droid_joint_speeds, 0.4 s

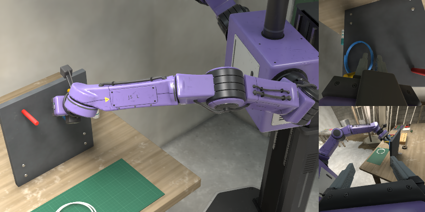R joints 150 98 77 127 122 72 -38, 364 -220 1226, 42 86 -29, 89 -45 -4, 94. L joints 123 15 36 53 28 -66 109, 700 77 1040, 26 -72 -64, 97 15 21, 24. Torso joints 659. Base. Camera 698 1170 1861, -19 -77 -61, -97 24 0

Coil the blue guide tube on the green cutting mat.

[0.00, 0.00, 0.00, 0.00, 0.00, 0.00, 0.00, 0.00, 0.00, 0.00, 0.00, -0.01, 0.00, -0.01, 0.00, 1.00, 0.000, 0.000, 0.000, 0.000]
